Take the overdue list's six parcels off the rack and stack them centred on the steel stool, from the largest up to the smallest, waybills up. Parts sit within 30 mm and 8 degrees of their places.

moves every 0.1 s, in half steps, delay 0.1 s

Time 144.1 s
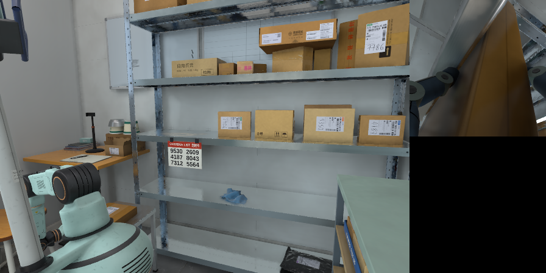C509 R333674580563499577496400501069t500469651i538530648m460527647e313593512

Rt498542480
Rt499531488i503483499m502488499
Rt500491499i512507500m488507500
Rt500476501i516509499m484509499
Ri517508499m483508499
R500502500497500501500t500476499i516508497m485507497
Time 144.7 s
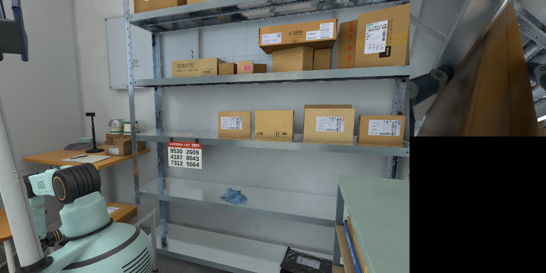C509 R333674580563498577495400501101t500451652i551537647m447534647e314593512

Rt500476496i510502499m492502500
Rt500477495i507499500
Rt500485497i505498501m498499502
Rt500491498i504499501m497500501
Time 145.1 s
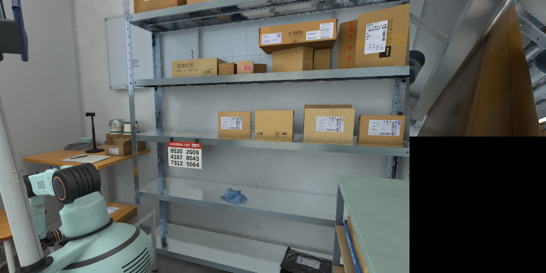C509 R333675580563499577496400503130t500425647i562539647m439537647e313592512

Rt500494499i505500500m496501500
Rt500496500i504501500m495502500
Rt500500499
Rt500502500i501500500
Rt500502500m499500500
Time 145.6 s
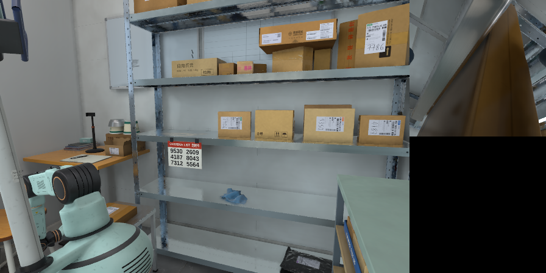C509 R333675580563499577496400503141t500421646i568540647m433539647e313592512

R496496492
R488492482
R471492464
R459496446
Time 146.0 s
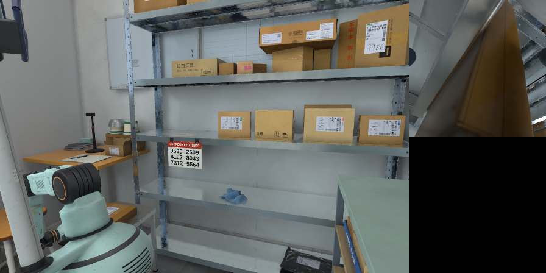C509 R330673576563499577496400503140t500422647i568539647m432539647e311591510

R457500435499498502500
R461504436498496503500
R476508446496496502500
R490512457495494504500
